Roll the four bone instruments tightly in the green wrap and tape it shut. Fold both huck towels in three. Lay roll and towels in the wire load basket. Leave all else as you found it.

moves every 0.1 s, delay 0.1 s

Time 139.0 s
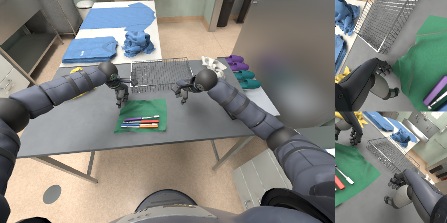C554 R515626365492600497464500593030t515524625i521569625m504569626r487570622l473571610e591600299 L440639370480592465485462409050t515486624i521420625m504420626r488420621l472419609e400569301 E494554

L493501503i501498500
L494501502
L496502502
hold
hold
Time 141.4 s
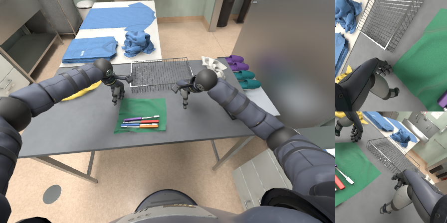C554 R515626365492600497464500593069t515490624i516604624m506544580r490539575l479538572e591600299 L434639374480592465486462409050t515486624i521421625m504420626r488420621l472419609e401569301 E494554

Rm500500495
Rr500500498l500500498
R497500499500501500500t500513501i500492501r500501496l500501496 L500498501500500499500t500492500i500507500m500509499r500508500l500509500
R491501498500502499500t500516500i500489502 L500492501t500488500i500512500m500512500r500512500l500512500
R484502496500502499500t500515498i500487501 L499484500t500488500m500512500r500512500l500512500
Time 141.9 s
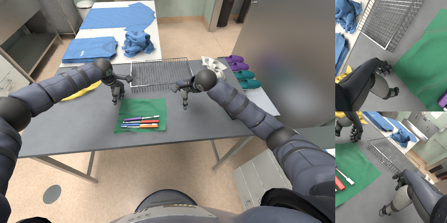C554 R514626365492600497465500594057t515499624i515598625m506544575r490540567l479539560e590601299 L434638374481592465485462409038t515480624i521426625m504428625r488427621l472426609e400568301 E494554

R479502494500503499500t500511492i500487492 L497478498t500499500i500502500m499500500r500505500l500504500
R476502493500504499500t501512484i500488489 L494478494502500499500t501495499i500503499m500502499r500505500l500504500
R475502492501504498500i501488483 L491483489504500496500t500499500i500503500m500504500r500503500l500502500
R474502493501504498500t501511490i501490489 L487489485506500494500t500497500m500505500
R474502493500504499500t501511496i501490494 L484493482507501494500t500497500i500503500
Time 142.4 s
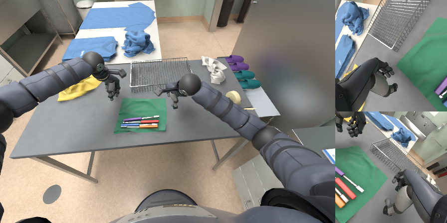C554 R501627361495600498471500596029t516516608i516577609m506544575r490540566l479539559e579604302 L431629370485594471483468407024t515473624i521434625m504435625r488435621l472433609e390565295 E494554

R475503493500504499500t501510499i501491499 L483495480507501494500t500493498i500503499m500501499
R476503492501504498500t500502500i501495500 L483496480506501493500t500498500i500502500m500501500
R476503493501504498500t500499500i501495500 L483495480506501493500t500496499i500502500m500502500
R475503493500504499500 L483495480507501494500t501491498i499505499m500503499
R475503493500504499500t500502500 L483495480507501494500t500499500i499500500m500501500
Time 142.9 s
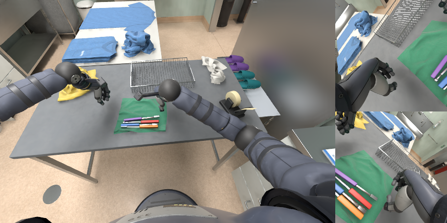C554 R488629357497600499479501598018t517523607i518567608m506544575r490540566l479539559e565606303 L422626360496599484479483404014t516466623i521438625m504437625r488435621l472433609e376565277 E494554

R475503493501504499500t500504500 L483496480507501493500t499504502i500498501m500498501
R475503493501504498500t500502499i500497499m500500499r500500499e476499503 L484496480507501493500t499507502m500498501
R475503492500504498500t500502500i499500500 L484496479506500493500
R476503493500503499500t500502499i500498499 L486496478505500495500
R476505493500502500500t500501500i500501500m500500501 L490497477504500497500
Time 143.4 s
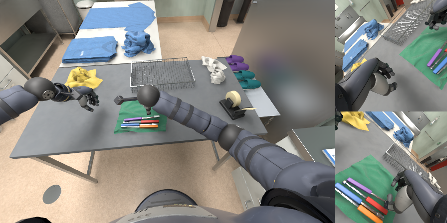C554 R475631354500600500486500599013t517527606i517566608m506544574r490540566l479539559e552606304 L414624349507600496477498403020t515470624i521436626m504436625r488435621l472433609e366562258 E494554

R478507492 L495499475502501498500
R479509491500501500500 L498500474
R483512493 L499500474
R489515496 L499500475
R495515498 L499500480
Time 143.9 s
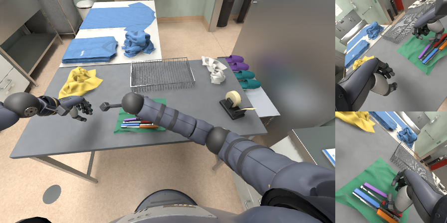C554 R465636350500600499487501599013t517527606i518566608m506544575r490540566l479539559e543607302 L412623336509600498476501403020t515471624i521436626m504436625r488435621l472433609e363557246 E494554

R498512499 L500500485
R500509500 L501500491
L500500496
L500500499
hold
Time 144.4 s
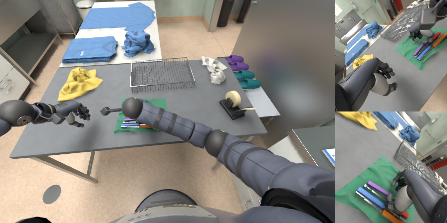C554 R464640350500600499487501599013t517527606i518566608m506544575r490540566l479539559e543608300 L412624331509600498476500403020t515471624i521436626m504436625r488435621l472433609e362556242 E494554

hold
R500501500
R500502500
R500504500
R500505500
R500505500
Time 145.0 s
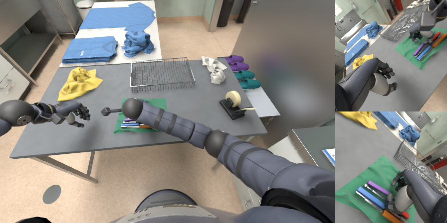C554 R464642350500600499487501599013t517527606i518566608m506544575r490540566l479539559e543609300 L412624331509600498476500403020t515471624i521436626m504436625r488435621l472433609e362556242 E494554

R500505500
R500505500
R499505500
R499504501e501498502
R500504503
